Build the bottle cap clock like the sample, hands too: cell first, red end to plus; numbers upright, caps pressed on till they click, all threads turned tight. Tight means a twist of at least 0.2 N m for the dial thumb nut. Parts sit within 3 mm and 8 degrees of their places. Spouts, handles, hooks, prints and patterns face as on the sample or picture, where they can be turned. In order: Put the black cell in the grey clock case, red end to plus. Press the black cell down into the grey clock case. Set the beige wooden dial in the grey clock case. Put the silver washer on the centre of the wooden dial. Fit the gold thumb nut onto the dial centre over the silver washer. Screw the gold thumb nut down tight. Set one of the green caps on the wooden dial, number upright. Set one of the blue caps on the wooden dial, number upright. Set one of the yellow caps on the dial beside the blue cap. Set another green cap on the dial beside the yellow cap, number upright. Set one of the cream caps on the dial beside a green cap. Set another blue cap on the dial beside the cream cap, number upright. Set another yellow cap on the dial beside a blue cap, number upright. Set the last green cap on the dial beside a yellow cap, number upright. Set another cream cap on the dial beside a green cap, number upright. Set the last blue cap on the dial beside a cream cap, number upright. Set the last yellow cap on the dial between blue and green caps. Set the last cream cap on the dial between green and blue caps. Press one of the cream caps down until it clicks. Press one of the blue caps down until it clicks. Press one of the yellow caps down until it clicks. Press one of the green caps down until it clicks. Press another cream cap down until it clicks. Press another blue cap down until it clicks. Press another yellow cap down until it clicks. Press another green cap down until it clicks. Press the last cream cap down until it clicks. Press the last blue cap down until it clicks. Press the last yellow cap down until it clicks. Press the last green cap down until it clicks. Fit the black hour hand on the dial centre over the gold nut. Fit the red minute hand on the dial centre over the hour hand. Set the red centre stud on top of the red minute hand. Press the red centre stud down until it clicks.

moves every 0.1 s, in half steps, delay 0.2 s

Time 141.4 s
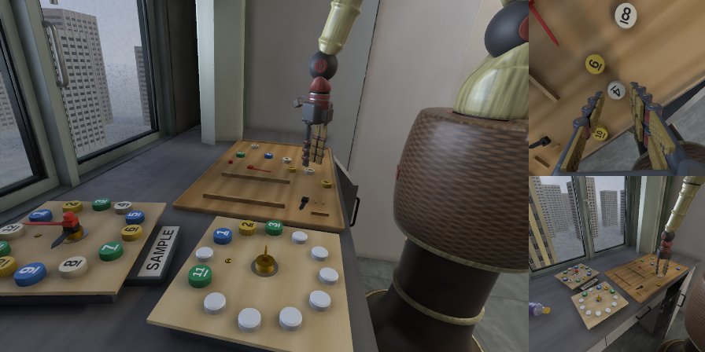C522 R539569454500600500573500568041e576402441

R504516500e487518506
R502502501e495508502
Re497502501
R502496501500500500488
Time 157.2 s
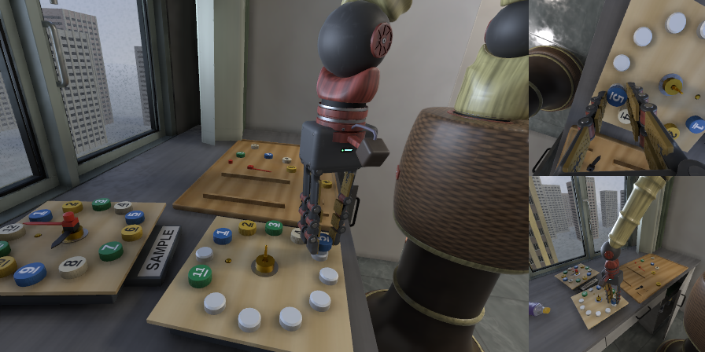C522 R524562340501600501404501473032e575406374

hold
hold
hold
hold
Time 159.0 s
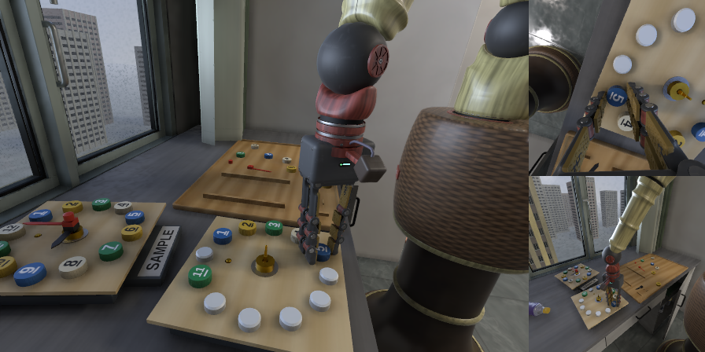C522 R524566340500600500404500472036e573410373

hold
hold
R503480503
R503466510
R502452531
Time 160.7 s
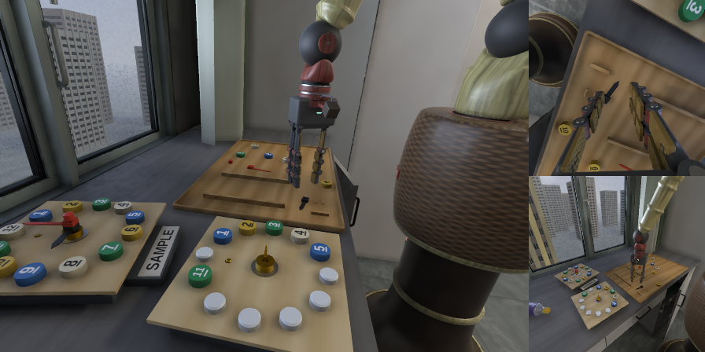C522 R524559398500600499405500470041e575398405

R503504622502498501500
R501504621
R503506622503498499500
R503508620
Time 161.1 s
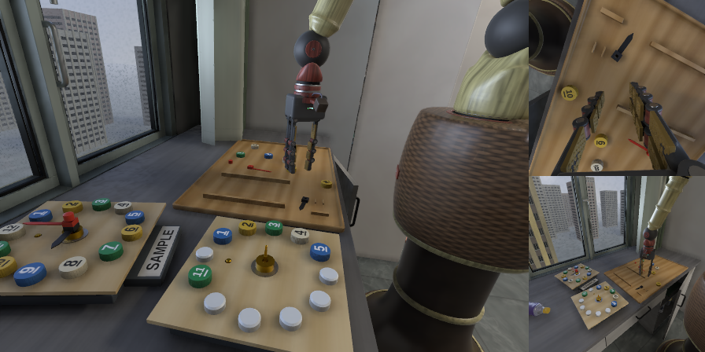C522 R524560422500600499405500469041e574398419

R502510617
R500516606504498501500
R501522589
R501524556502498501500
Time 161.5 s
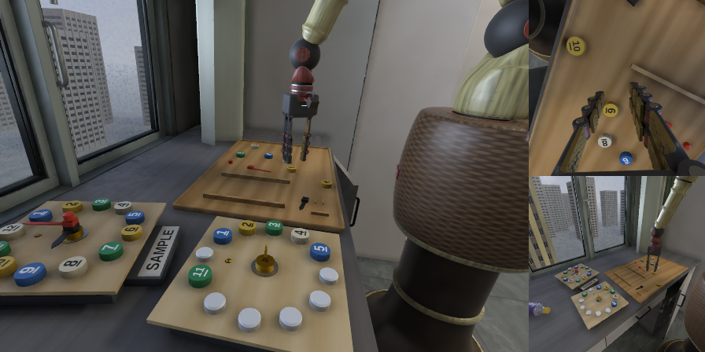C522 R524563447500600499405500468041e573400434

R501522529
R503514510
R501504503
hold
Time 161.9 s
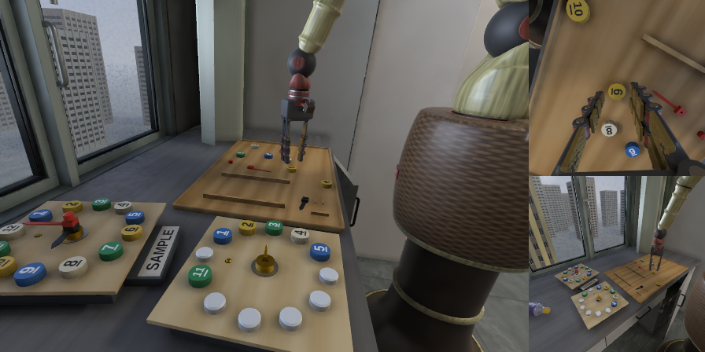C522 R524568457500600499405500467041e571405442

hold
R502514501
R501528503
R502536501
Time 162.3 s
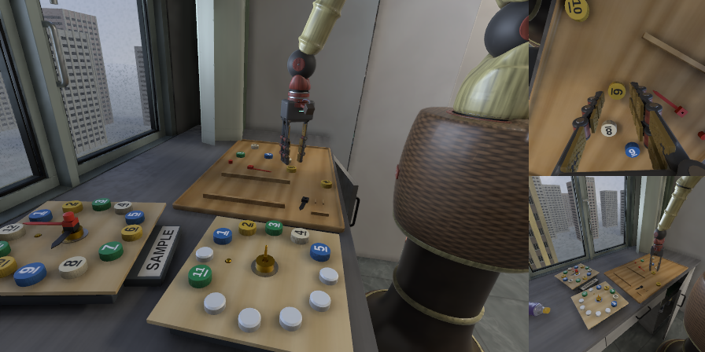C522 R524568457500600500406500467041e570405442

R499528502
R502516501
hold
hold
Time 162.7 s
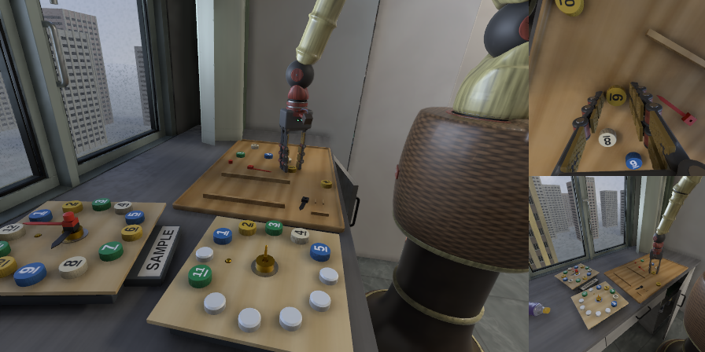C522 R524575457500600500406500467041e567410443

R504496500500500500488
hold
R502498501
hold
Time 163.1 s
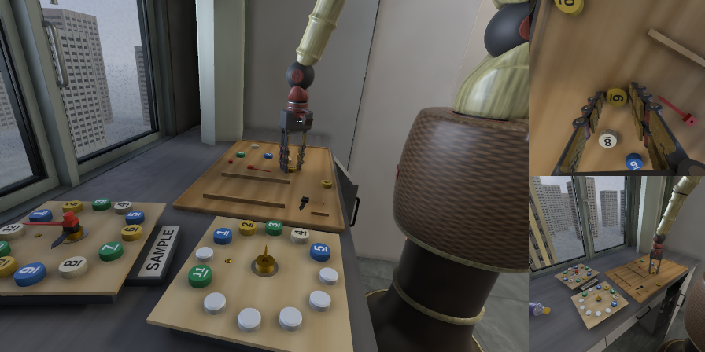C522 R524575457500600500406500467041e567411443

hold
hold
hold
hold
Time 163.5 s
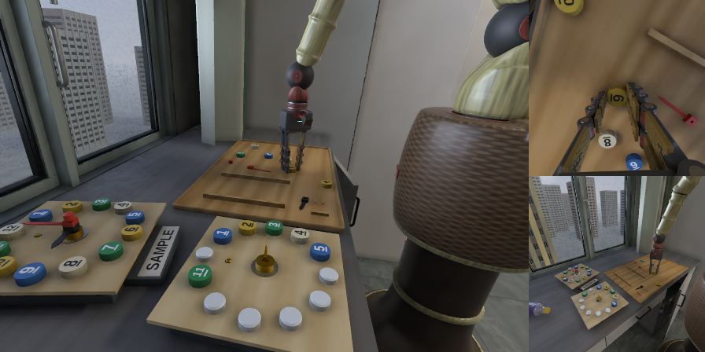C522 R524576457500600500406500467032e566411443

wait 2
R502484501
R502468494
R503452477500502500500
R503446454
R502452425500506500500
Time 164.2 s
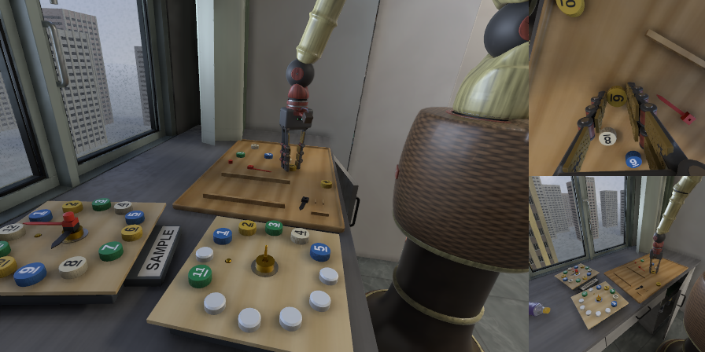C522 R524573457500600500406500467031e568409442

R503466402500508500500
R504480389500510500500
R502486389500510500500
R504490389498510499500
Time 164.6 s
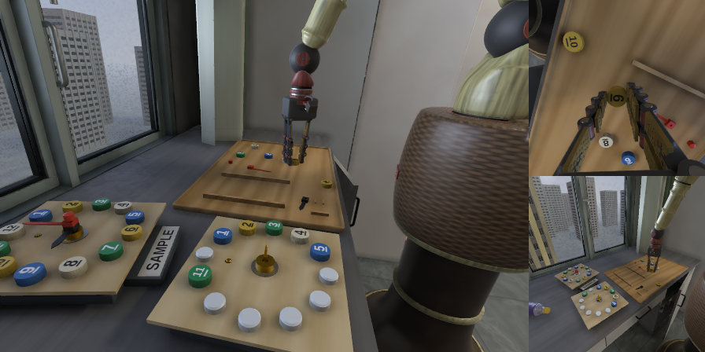C522 R524564443500600500404500471031e572401432

R504490389497510501500
R504490389497510501500
R504490389498510499500
R502488389498510499500
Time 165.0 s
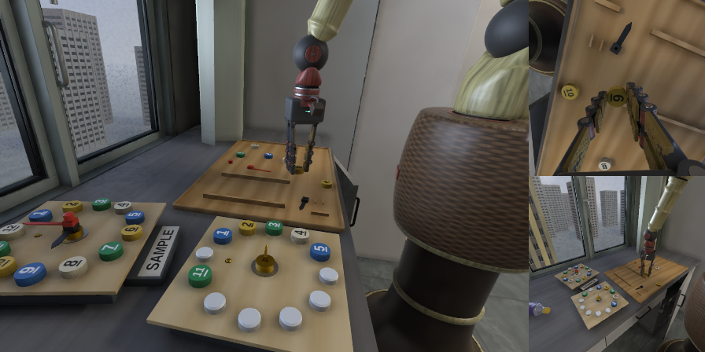C522 R524562420500600501403500478031e573399419

R502490389498510499500
R502490389496510500500
R504490387496510500500
R504490387497510501500
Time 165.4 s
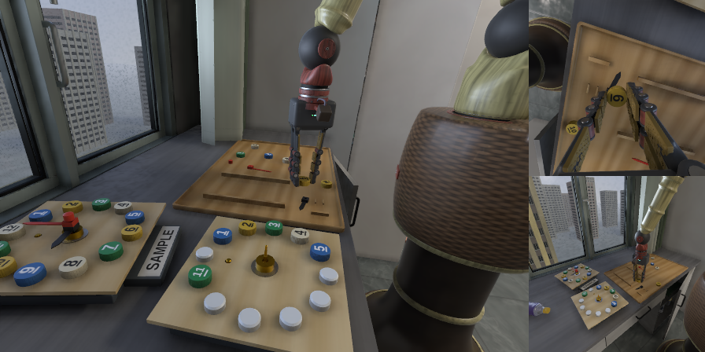C522 R525560397500600502401500485031e574399405

R502490389498510499500
R500490388498510499500
R502488389498510499500
R504490389497510501500
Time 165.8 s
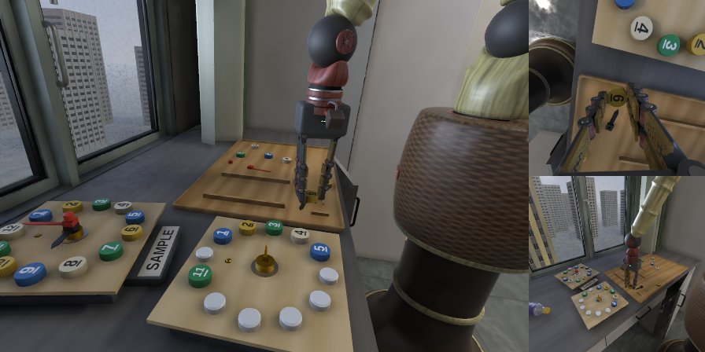C522 R525559373500600501400500492031e576399393

R502488389497510501500
R502492389498510499500
R501496390498510499500
R501506406497508501500
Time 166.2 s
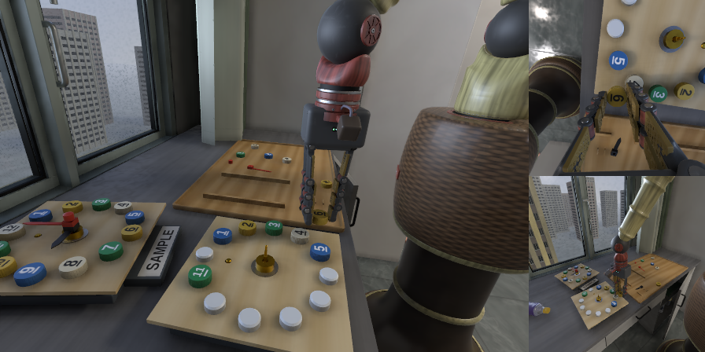C522 R525557350500600501400500499031e578401381

R502514425497506501500
R503520454
R503518477
R502510494
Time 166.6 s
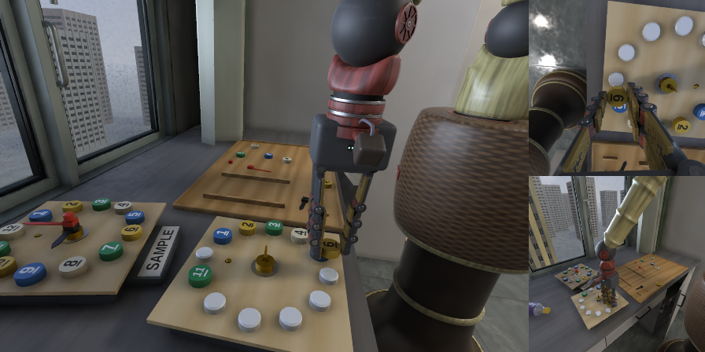C522 R525559330500600501400500505031e578406370

hold
hold
hold
R502508501500502500500
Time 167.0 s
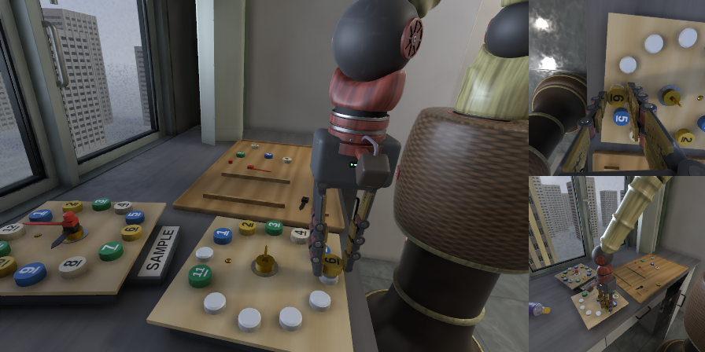C522 R525562327500600500400500505031e577409368

R502516501
R502520501
R500514500500500500509
R504508501
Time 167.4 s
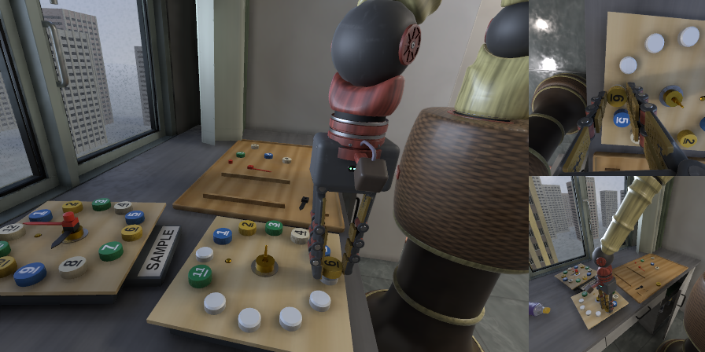C522 R525564327500600500400500506031e576410367

hold
hold
hold
hold
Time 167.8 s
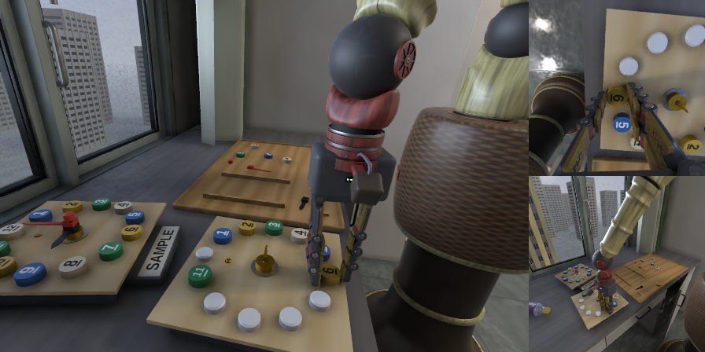C522 R525566327501600500400501506035e575412366

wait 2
R501484503
R500468506
R494454526
R489452549499498502500
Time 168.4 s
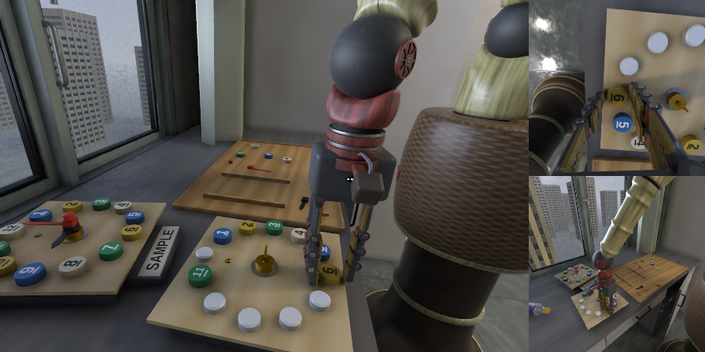C522 R525566327501600500400501506041e575412367

R481462579
R475478600500496500500
R471492609
R471500609501496498500
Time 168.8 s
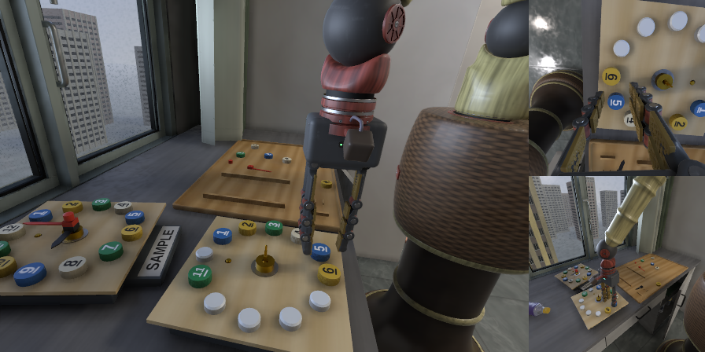C522 R523557336500600500400500505041e577405374

R471502609
R471502609502496501500
R471500609501496503500
R473502610502496501500
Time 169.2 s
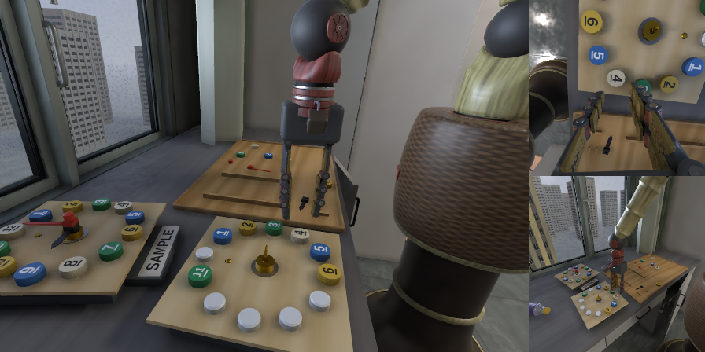C522 R516557359501600499400501503041e573403386

R472502612502496501500
R470502611502496501500
R471500609502496501500
R471500609502496501500
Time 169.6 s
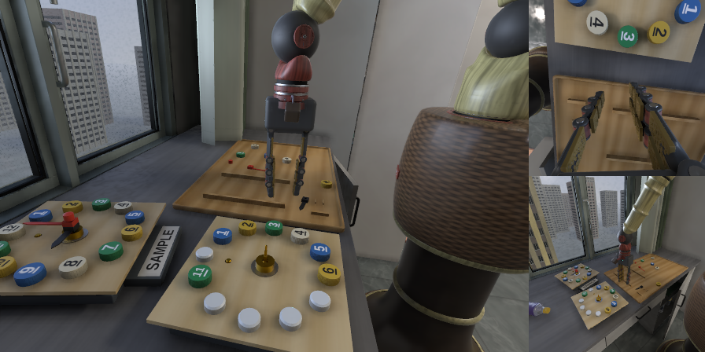C522 R510558381501600499400501500041e569403398

R471502609
R470502611502496501500
R469502608
R469500608502496501500
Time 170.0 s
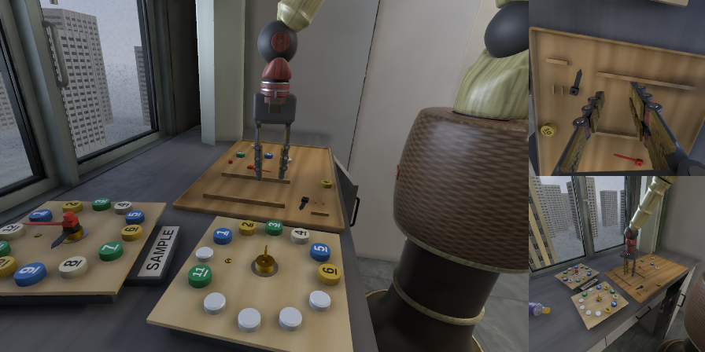C522 R503559404501600499400501497041e565404411

R471502609502496501500
R470500611
R471502609502496501500
R470500611
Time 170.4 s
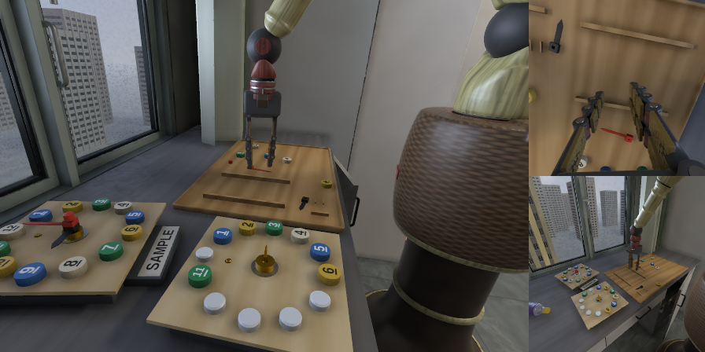C522 R497560427501600499400501495041e561407423

R471502609502496501500
R471502609501496503500
R471502609501496503500
R471500609502496501500
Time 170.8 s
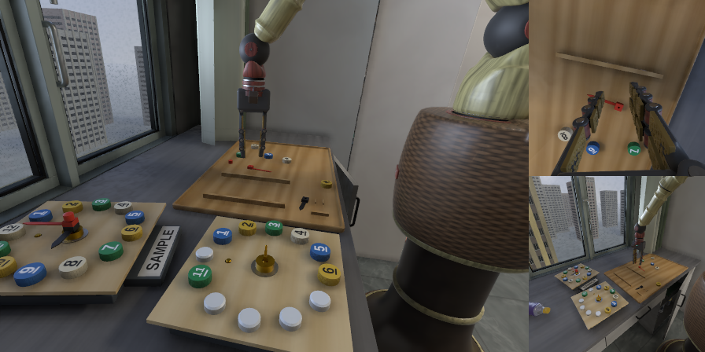C522 R490561449501600499400501492041e558412436

R471504609502496501500
R471506605
R478514592502498501500
R481518574502498501500
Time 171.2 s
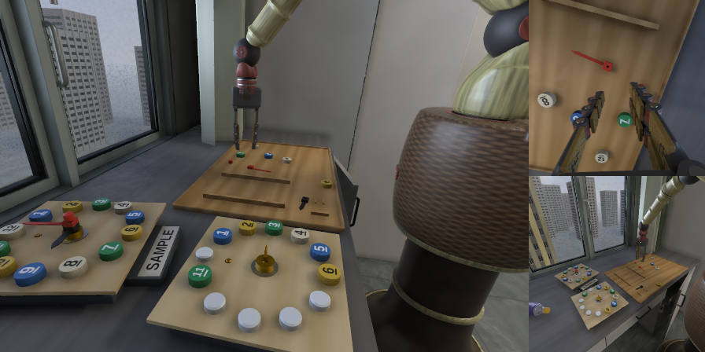C522 R484562472501600499401501489041e555419448

R490522546
R495520522
R501512507
hold
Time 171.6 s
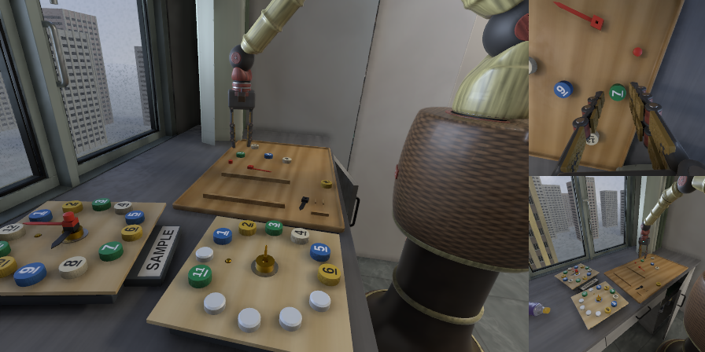C522 R480566488501600499401501488041e553427456

hold
hold
hold
hold
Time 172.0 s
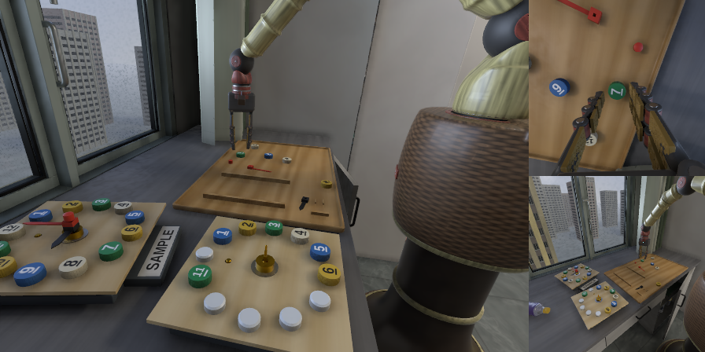C522 R479568489500600500401500488041e552429457

R502512501
R501526503
R504536501
R501528503
R502516501
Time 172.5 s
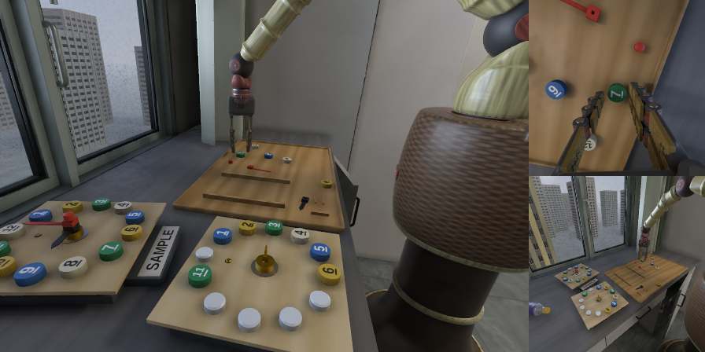C522 R479572489501600500401501488041e551431457

hold
hold
R504496500500498500488
hold
